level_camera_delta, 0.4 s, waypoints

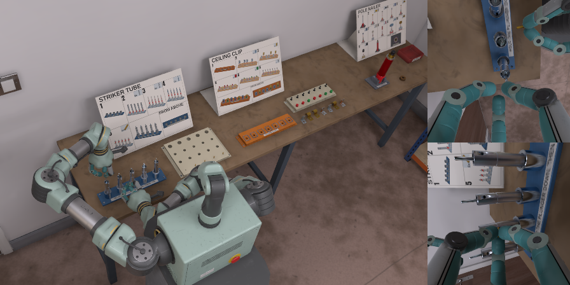R -167 1583 1001, -49 35 80, -27 81 -52, 0, tips 0 -9 146, 7 4 146, -7 3 146. L -267 1515 1017, 0 100 0, 80 0 -60, 10, tips 0 13 147, 11 -6 146, -11 -6 147. Base. Camera 1687, 9 78 62, 99 -11 0

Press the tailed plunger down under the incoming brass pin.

R447494478529500518501t500504498i495497497m504497497 L499519500500500500501t500500500i500500500m500500500 B500500500
